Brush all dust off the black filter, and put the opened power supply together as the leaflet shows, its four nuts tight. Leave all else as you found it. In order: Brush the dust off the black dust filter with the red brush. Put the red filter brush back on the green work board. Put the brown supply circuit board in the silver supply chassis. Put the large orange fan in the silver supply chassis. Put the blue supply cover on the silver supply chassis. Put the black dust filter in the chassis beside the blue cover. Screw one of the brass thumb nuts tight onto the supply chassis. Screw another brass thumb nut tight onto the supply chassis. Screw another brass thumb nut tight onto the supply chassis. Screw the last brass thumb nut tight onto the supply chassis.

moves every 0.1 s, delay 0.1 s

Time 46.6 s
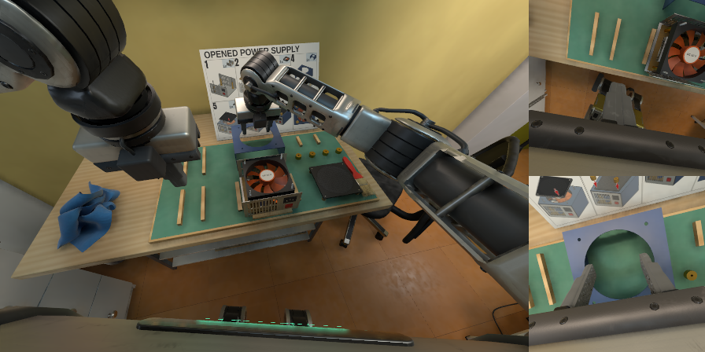C551 R496585366492592539598500519064e558547303 L466558296497599517598500519000e398517293 E503551

R501512500
R500509501
R499505500500500500523
R499502500
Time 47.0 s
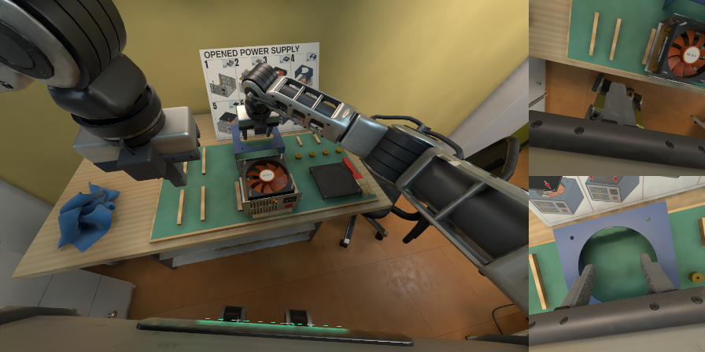C551 R496590367492592539598500519064e558549302 L466558296497599517598500519000e398517293 E503551

R500501500
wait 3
R500497500
R500492500
R500481499
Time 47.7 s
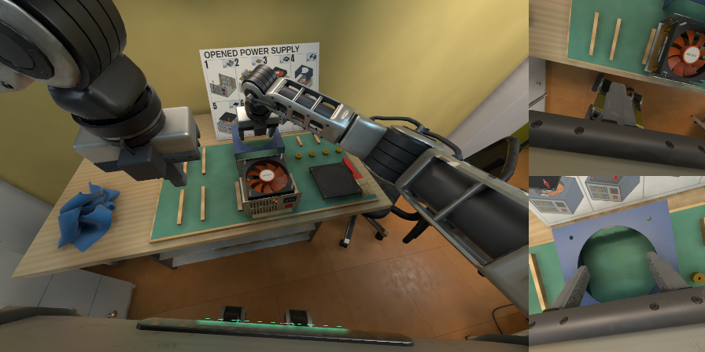C551 R496590366492592539598500519083e558549302 L466558296497599517598500519000e398517293 E503551

R501469497
R501458494
R501453491
R502454485e505485503
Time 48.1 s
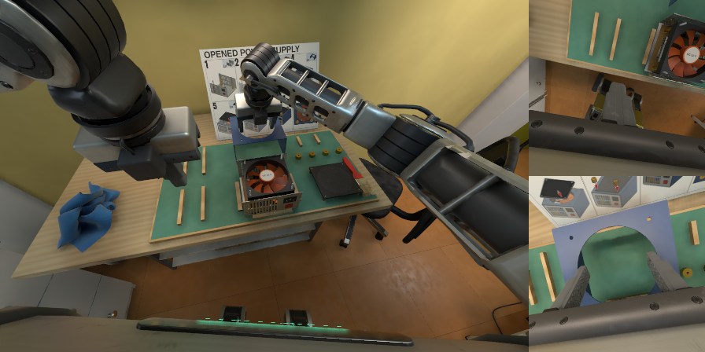C551 R496579365492592539598500519083e559544303 L466558296497599517598500519000e398517293 E503551

R505462477
R507476466
R509487457e523500498
R510496451e528493498
